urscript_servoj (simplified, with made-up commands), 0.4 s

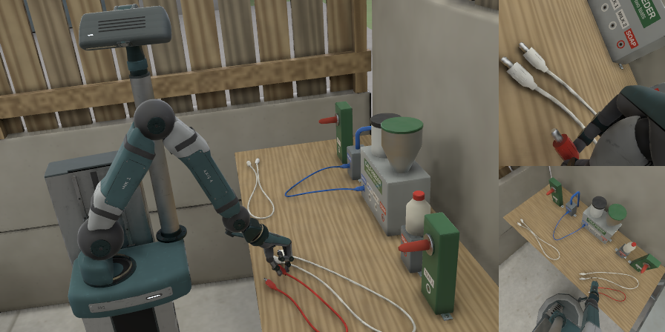R joints -92 28 131 -18 -23, 39 471 868, 23 8 -97, -35 94 0, 3, tips 15 33 124, 16 58 125, 7 44 64. Torso joints 624. Base. Camera 1241 210 1780, -90 15 -42, 21 97 -11
servoj([-1.6129, 0.4819, 2.2894, -0.3097, -0.3939])
rq_move(247)
set_thumb([0.015, 0.033, 0.124])
set_index([0.016, 0.058, 0.125])
set_middle([0.007, 0.044, 0.064])
set_torso([0.624])
set_base([0.000, 0.000, 0.0000])

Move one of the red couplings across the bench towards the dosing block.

servoj([-1.6120, 0.3902, 2.2919, -0.2189, -0.3943])
rq_move(255)
set_thumb([0.018, 0.060, 0.112])
set_index([0.021, 0.032, 0.113])
set_middle([0.007, 0.045, 0.062])
set_base([0.000, 0.000, 0.0005])
